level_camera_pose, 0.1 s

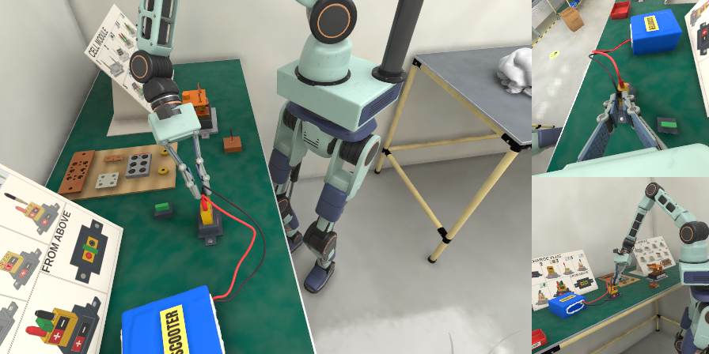R -150 493 452, 35 71 -61, -86 -1 -51, 10. Base. Camera 585, -1 71 70, 100 1 0
R463623363535571439414499449010 B500500500

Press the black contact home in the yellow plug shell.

R463624363535572440414499449000
